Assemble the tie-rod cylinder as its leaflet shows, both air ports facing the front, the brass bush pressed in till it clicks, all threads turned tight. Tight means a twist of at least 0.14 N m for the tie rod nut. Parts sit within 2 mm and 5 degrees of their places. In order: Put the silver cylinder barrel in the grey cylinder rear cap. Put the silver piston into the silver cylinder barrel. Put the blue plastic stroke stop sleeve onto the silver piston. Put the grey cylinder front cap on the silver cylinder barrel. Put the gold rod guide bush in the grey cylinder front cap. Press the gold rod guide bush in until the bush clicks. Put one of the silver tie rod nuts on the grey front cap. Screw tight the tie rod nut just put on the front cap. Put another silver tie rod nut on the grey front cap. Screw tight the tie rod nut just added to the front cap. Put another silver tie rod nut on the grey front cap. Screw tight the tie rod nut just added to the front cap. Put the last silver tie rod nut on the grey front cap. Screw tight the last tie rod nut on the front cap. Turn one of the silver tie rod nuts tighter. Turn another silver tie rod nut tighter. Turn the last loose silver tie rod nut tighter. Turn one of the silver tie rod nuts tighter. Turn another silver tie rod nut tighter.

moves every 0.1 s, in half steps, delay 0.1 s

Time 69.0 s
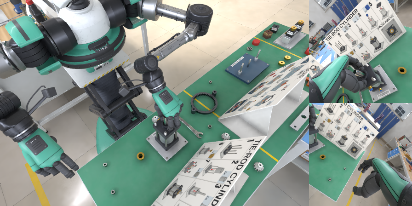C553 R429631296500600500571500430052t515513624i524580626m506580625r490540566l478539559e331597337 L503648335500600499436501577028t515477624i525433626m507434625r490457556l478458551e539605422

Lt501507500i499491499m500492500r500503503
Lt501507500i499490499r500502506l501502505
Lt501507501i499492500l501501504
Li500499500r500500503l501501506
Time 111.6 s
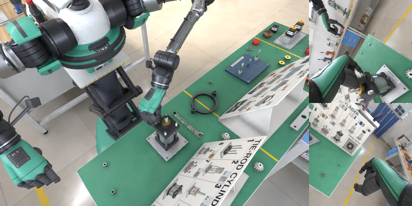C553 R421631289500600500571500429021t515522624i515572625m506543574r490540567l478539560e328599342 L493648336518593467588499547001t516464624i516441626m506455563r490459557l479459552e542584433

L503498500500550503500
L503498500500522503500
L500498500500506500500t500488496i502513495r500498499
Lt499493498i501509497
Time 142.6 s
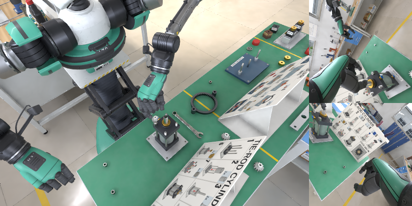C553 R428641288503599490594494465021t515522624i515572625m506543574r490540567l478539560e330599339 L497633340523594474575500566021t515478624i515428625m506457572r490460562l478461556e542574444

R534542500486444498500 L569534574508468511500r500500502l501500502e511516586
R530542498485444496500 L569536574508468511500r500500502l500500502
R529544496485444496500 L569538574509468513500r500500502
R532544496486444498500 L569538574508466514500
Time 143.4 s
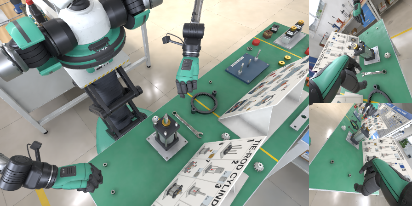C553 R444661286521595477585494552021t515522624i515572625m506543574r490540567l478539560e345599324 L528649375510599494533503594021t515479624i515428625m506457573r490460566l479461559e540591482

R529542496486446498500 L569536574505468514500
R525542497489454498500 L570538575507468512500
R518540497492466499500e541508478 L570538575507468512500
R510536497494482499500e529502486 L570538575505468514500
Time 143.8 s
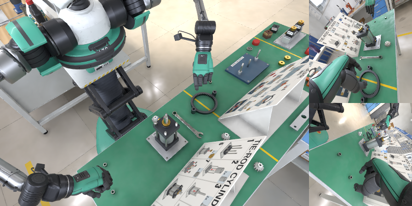C553 R449669285528593477565499576021t515522624i515572625m506543574r490540567l478539560e355601317 L541657389502600498512502599021t515479624i515428625m506457573r490460566l479461559e532599497

R502528499 L570540575502468513500
R498514501 L569538574499468513500e462522540
L565540572499470513500e466526532
L555540559501474512500
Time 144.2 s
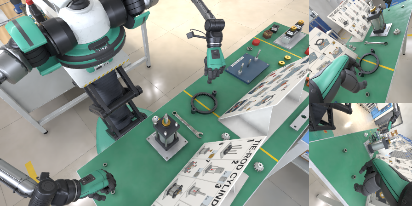C553 R450674285530593477561500579021t515522624i515572625m506543574r490540567l478539560e357602317 L557666407490599498485501599021t515479624i515428625m506457573r490460566l479461559e524604506

L541538542500482507500
L521536525501490504500
L506528508
L500514500
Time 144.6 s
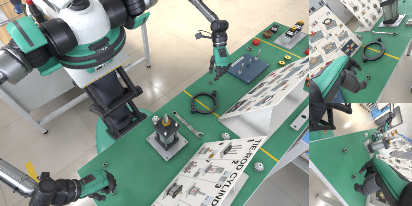C553 R450674285530593477561500579021t515522624i515572625m506543574r490540567l478539560e357601317 L562673413486599497476500597021t515479624i515428625m506457573r490460566l479461559e523605507

hold
R500500500 L500500500
hold
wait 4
R501502502500510500500t500503500i500497500
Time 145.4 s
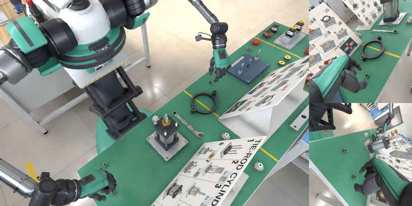C553 R450674285530593477561500579021t515522624i515572625m506543574r490540567l478539560e357601317 L562675413486599497476499597021t515479624i515428625m506457573r490460566l479461559e523605507

R504504502500522500500t501507499i501493499r500500499l501500499
R505508504498536501500t503527492i504474492m500500498r500500497l501501498
R506508505498546501500t500501500i500498500m499500500r500500499l501500500
R508508507500548500500t501517495i502484495m500500498r500500499l500500499
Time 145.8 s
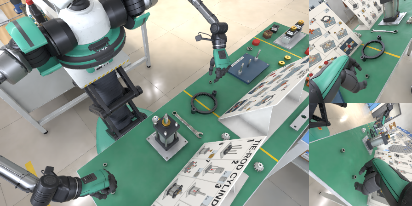C553 R451676285524593471576501565000t516536621i517557622m506543573r490540565l479539559e353601319 L562675413486599497476499597021t515479624i515428625m506457573r490460566l479461559e523605507

R506510505500544500500t498488504i497513504m500500501r500500501l500500501
R505516504500534500500i498508502r500500501e498494501
R504520502500522500500e503494498
R502522503500512500500
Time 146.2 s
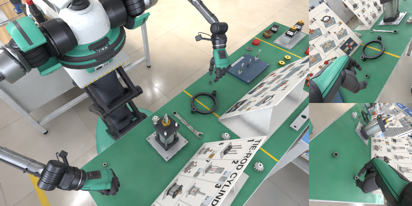C553 R452679286515593466592500540011t515528624i515566625m506543574r490540566l479539559e352600319 L562675413486599497476500597021t515479624i515428625m506457573r490460566l479461559e523605507

R498522501500504500500
R500512500i500501500
Rt501499500
hold
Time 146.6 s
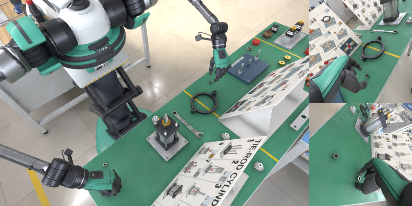C553 R452680286515593465592500538013t514527624i515566625m506543574r490540566l479539559e353600319 L562674413486599497476500597021t515479624i515428625m506457573r490460566l479461559e523605507

Ri500503501
R496510498t501503500i500500501
R494506499t501505500i500497501
R492502499t501505500i500496500
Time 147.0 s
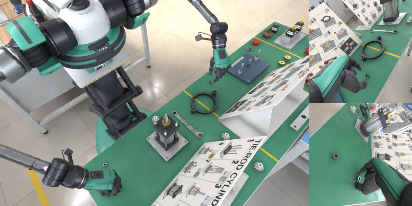C553 R452680286515593465592500538012t514527624i515566625m506543574r490540566l479539559e352600319 L562675413486599497476500597021t515479624i515428625m506457573r490460566l479461559e523605507

Rt501505500i501494500
Rt500504500i501492499
Rt500504500
Rt500504500i501493500
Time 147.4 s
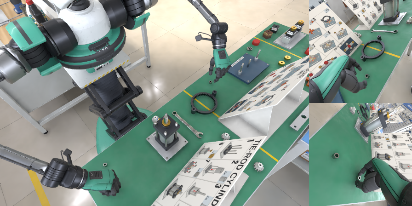C553 R452680286515593465592500538003t515533624i516560626m506543574r490540566l479539559e352600319 L562675413486599497476500597021t515479624i515428625m506457573r490460566l479461559e523605507

R498502501t500501500i500499500
Rt500505498i501494498m500500499r500500499
Rt501510496i502489495m500500497r500500497l500500497
Rt502514495i503485494
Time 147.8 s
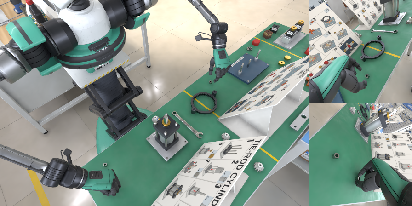C553 R451680286515593465592500538001t515534624i516558625m506543573r490540565l479539559e352600319 L562675413486599497476500597021t515479624i515428625m506457573r490460566l479461559e523605507

R497502500m500500497r500500497l501500497
Rm500500497r500500497l501501498
Rm500500497l501501498
Rm500500497r500500497l500500498
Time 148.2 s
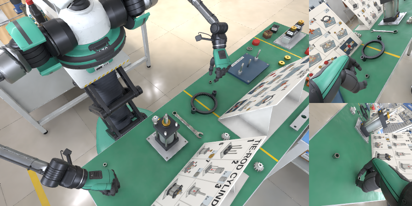C553 R451680286515593465592500538001t515535624i517558625m506544569r490540561l479540555e352600319 L562675413486599497476500597021t515479624i515428625m506457573r490460566l479461559e523605507

Rm500500497r500500497l500500498
hold
R500498500m500500497r500501497l500501498
R500480500
R501456502t502511497i501489497m500500497l500501498
R506434518500496500500t501507498i500494498m500501498r499501499
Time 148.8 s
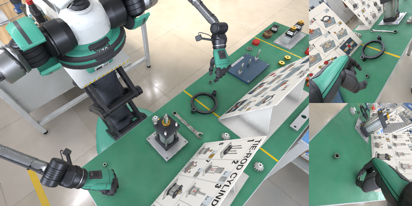C553 R451677286514593466592500538001t515535624i517558625m507544565r490541557l479541552e350600320 L562675413486599497476499597021t515479624i515428625m506457573r490460566l479461559e523605507

R510426537500492500500t501505499i500495499r499502500
R517438564500488500500t501506499i501494498m500501500
R524452584500484500500t501508498i501492497
R532458591500482500500t501507498i501493498
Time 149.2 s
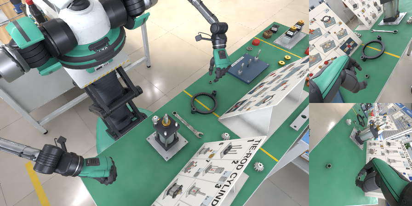C553 R454664297517593466590500545002t515534624i516558626m507545563r490542557l478541551e347598322 L562675413486599497476500597021t515479624i515428625m506457573r490460566l479461559e523605507

R535458588500480500500t501508497i501492497r500500499e517484490
R541458584501480502500t501507498i501494498
R549456581503480500500t501505498l500500501
R556456576502478499500m500500501r500500501
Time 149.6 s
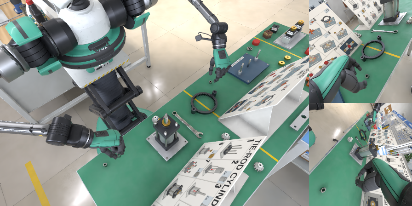C553 R464654318522593469581500559002t516534624i516558625m507545564r490542556l478541551e353594319 L562675413486599497476500597021t515479624i515428625m506457573r490460566l479461559e523605507

R561454570500478500500i501494498
R563454566500480500500e574470473
R565454562502480499500
R568456552502480499500
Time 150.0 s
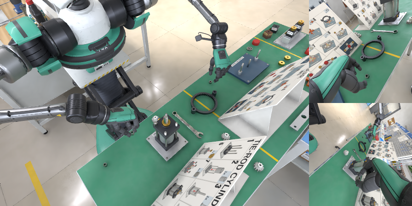C553 R478644332526593473571500571002t516534624i516558625m507545564r490542558l478541552e367589313 L562675413486599497476499597021t515479624i515428625m506457573r490460566l479461559e523605507

R569458544500480500500t501507498
R560468531500484500500t501508498i501492498
R553474521500488497500t501510497i501491497m500500499r500500499l501500499
R560470518500486497500t501511497i502489496e566488499
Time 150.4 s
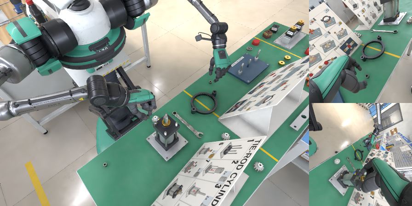C553 R490637340528593476562501578002t516535624i516558625m507545564r490542558l478541552e383586311 L562675413486599497476500597021t515479624i515428625m506457573r490460566l479461559e523605507

R570468521500482500500t500506499i501494498r500501499e578486502
R560496518500486500500e564498503
R537530513500492500500t501508498i501493498e540514500
R515540504t501510497i501491497e516518498
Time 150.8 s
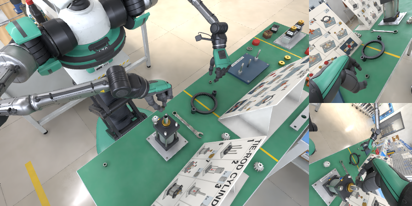C553 R503634344531593480554500584002t515534624i516558625m507545564r490543557l479541551e397585311 L563675413486599497476500597021t515479624i515428625m506457573r490460566l479461559e523605507

R502530499t501508498i501492498m500500499r500500499e504510499
R497514500500500497500t501506498i501494498m499500500r500499500
Rm500500501l500500501 L498500501
Rr500500501
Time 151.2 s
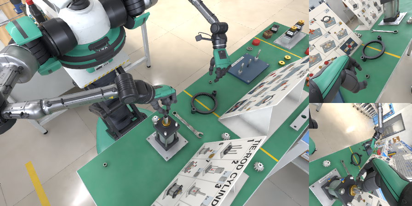C553 R504640344532593480553500585002t515534624i516558625m506545563r490543556l479541551e397587311 L562675413486599497476500597021t515479624i515428625m506457573r490460566l479461559e523604507

Rr500500501
hold
hold
R500498500
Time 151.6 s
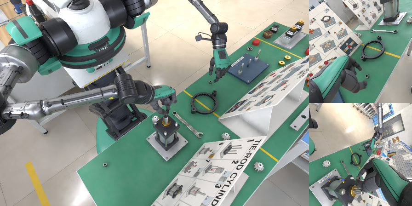C553 R504640344532593480553500585002t516534624i516558625m507545564r490542558l478541552e397587311 L562675413486599497476500597021t515479624i515428625m506457573r490460566l479461559e523604507

hold
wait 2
R497508500
R497518500
R498520501
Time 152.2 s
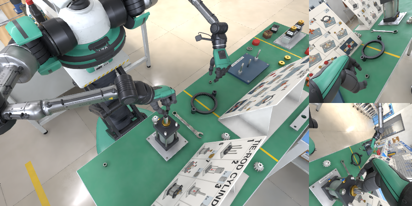C553 R504642344532593480553500585002t516534624i516558625m507545564r490542558l478541552e397587311 L562675413486599497476500597021t515479624i515428625m506457573r490460566l479461559e523604507

R498516501
hold
hold
R500500500
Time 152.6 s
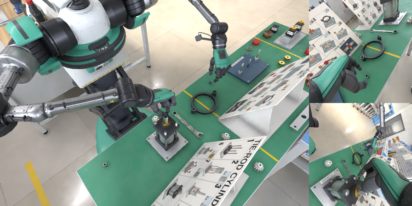C553 R503644344532593480553500585002t516534624i516558625m507545564r490542558l478541552e397588311 L562675413486599497476500597021t515479624i515428625m506457573r490460566l479461559e523604507

hold
hold
R500508500
R500514500
